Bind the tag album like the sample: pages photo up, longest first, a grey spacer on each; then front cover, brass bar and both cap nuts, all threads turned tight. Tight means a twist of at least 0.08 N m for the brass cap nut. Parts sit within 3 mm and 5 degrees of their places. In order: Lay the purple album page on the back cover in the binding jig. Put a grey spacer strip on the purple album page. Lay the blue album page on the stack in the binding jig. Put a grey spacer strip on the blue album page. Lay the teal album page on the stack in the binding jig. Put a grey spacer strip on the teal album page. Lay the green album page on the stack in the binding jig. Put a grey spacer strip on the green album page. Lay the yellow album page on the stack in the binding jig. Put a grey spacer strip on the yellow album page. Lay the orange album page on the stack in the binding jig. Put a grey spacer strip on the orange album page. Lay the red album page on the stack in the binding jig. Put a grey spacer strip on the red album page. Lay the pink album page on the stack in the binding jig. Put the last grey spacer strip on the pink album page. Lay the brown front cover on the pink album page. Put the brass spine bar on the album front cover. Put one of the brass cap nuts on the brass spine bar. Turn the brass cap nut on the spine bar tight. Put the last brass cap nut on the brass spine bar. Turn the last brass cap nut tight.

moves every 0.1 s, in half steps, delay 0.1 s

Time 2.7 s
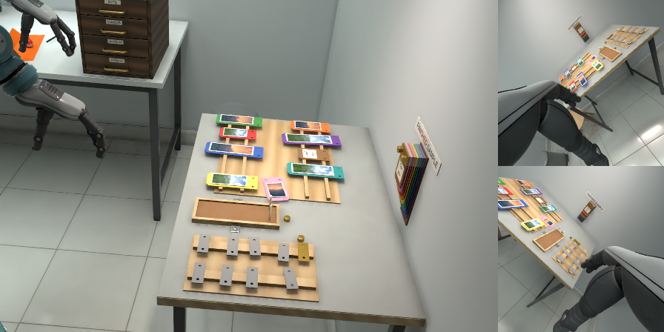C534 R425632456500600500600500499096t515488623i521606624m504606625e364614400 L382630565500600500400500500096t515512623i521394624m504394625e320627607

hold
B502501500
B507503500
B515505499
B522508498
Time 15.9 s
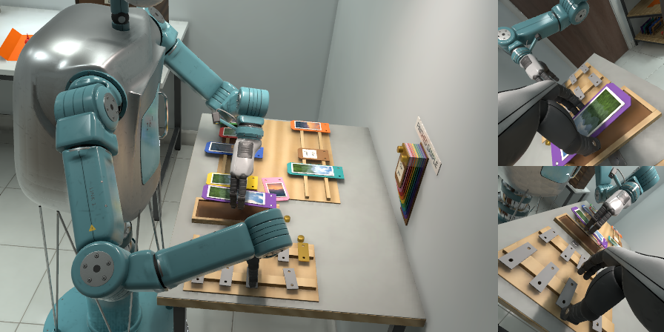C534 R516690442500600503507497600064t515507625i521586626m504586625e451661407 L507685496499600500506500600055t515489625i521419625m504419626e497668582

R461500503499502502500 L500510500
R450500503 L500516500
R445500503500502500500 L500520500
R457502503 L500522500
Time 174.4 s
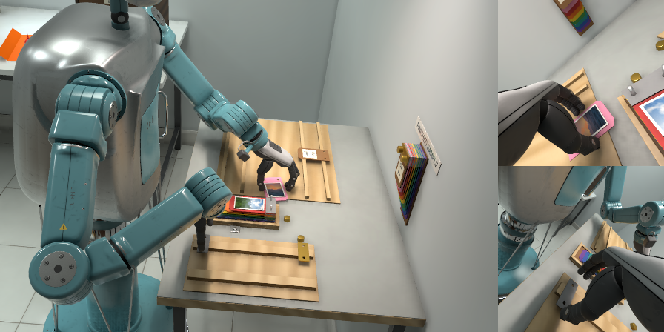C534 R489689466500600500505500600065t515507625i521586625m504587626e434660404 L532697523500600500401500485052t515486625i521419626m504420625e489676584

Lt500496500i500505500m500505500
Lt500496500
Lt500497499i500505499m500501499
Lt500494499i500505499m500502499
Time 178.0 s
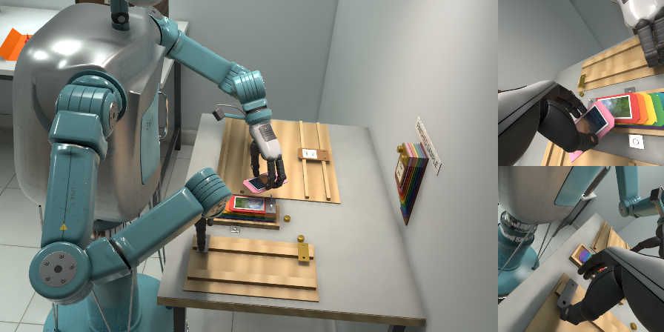C534 R489689466500600500505500600065t515507625i521586625m504587626e435660404 L522680505501600501448499585041t515482624i521427625m504425626e505658594

L476502458498564499500
L480506467498564499500
L486508476500560500500
L494510487500540500500
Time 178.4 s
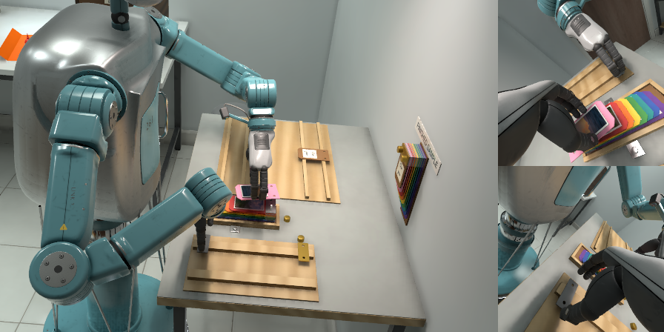C534 R489689466500600500505500600065t515507625i521586625m504587626e435660404 L517680497501600500493500600041t515482624i521427625m504425626e507655589

L498510496500518500500
hold
L500502500
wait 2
L500502500
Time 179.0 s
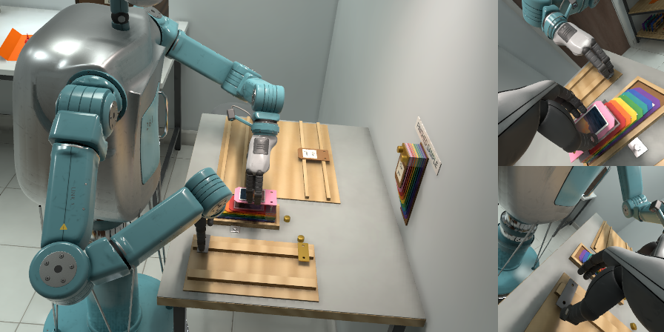C534 R489689466500600500505500600065t515507625i521586625m504587626e435660404 L516682496501600500507500600041t515482624i521427625m504425626e507654587

L500504500
L500506500
hold
L500502500
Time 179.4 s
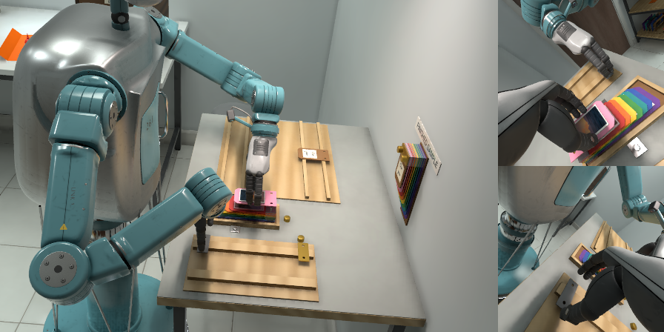C534 R489689466500600500505500600065t515507625i521586625m504587626e435660404 L516683496501600500506500600041t515482624i521427625m504425626e507654587

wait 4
L501502498
L501504498
L500504500
L500504500
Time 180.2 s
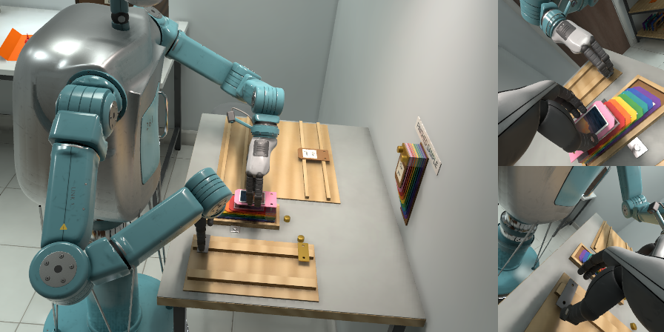C534 R489689466500600500505500600065t515507625i521586625m504587626e435660404 L517683495501600500506500600041t515482624i521427625m504425626e507655587

L500504500
hold
hold
hold
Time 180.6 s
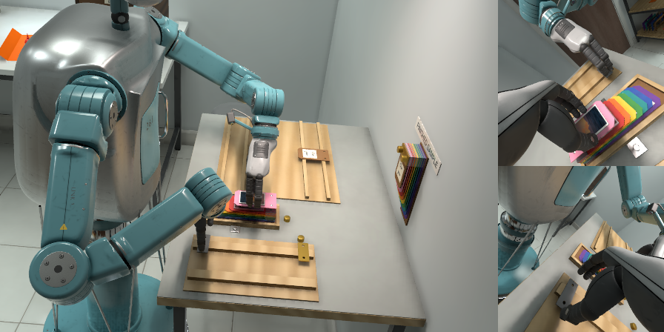C534 R489689466500600500505500600065t515507625i521586625m504587626e435660404 L517684495501600500506500600041t515482624i521427625m504425626e507655587

L502506501
L502514501
L500516500
L500514500m500503499
L500510500t500497500i500501500m500500499
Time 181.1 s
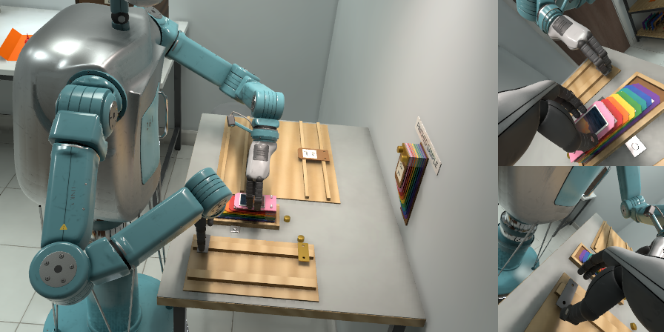C534 R489689466500600500505500600065t515507625i521586625m504587626e435660404 L517686496501600500506500600041t515482624i521427625m504425626e506656587

Lt500505500i500493500m500493500
Lt500511500i500487500m500489500
Lt500512500i500486500
hold
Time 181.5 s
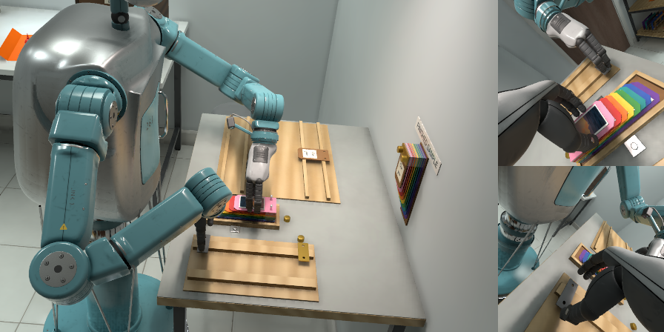C534 R489689466500600500505500600065t515507625i521586625m504587626e435660404 L517688496501600500506500600051t515486625i521421626m504419626e506657587

Lt500503500i500497500
hold
L500496500i500501500
L500480500
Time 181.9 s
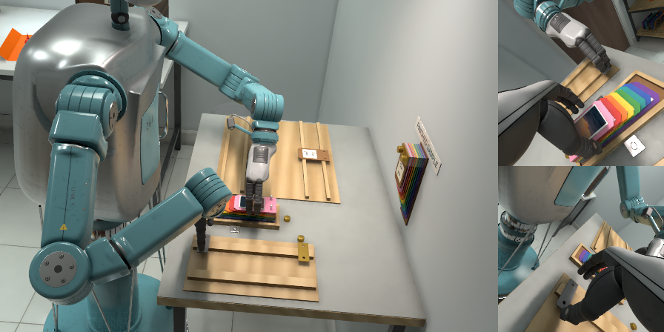C534 R489689466500600500505500600065t515507625i521586625m504587626e435660404 L517688496501600500506500600065t515493625i521413625m504414625e506657587

L502464504
L514464524
L530472548
L545486570
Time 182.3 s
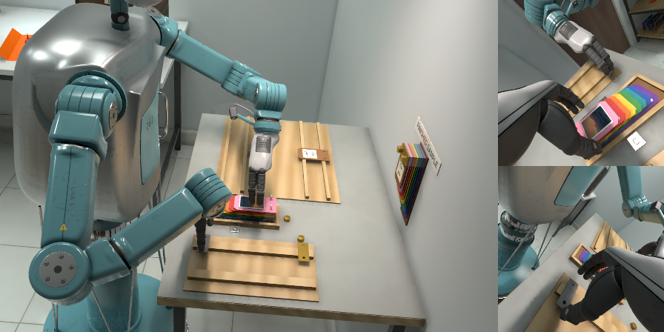C534 R489689466500600501505499600065t515507625i521586625m504587626e435660404 L519681499501600500506500600065t515493625i521413625m504414625e507654588

L555498583
L559506590
L559510590e489490566
L559512590
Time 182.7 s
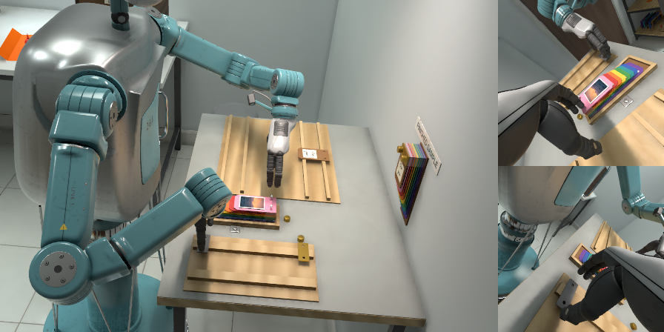C534 R489689466500600501505499600065t515507625i521586625m504587626e434660404 L530681517501600500506500600065t515493625i521413625m504414625e506653601

L559512590
L559512590
L560512588499498502500
L558512587
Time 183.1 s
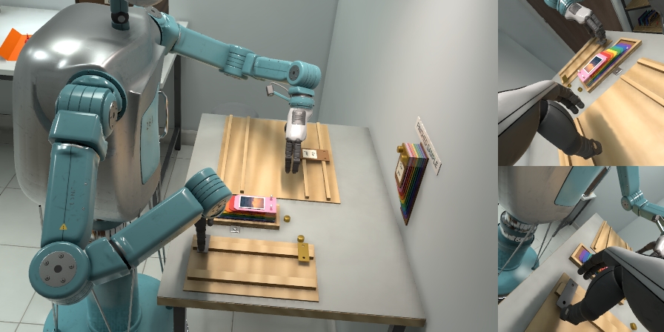C534 R489689466500600501505499600065t515507625i521586625m504587626e434660404 L543683536501600500506500600065t515493625i521413625m504414625e504651613

L557512589
L556512586
L552512581
L544510567
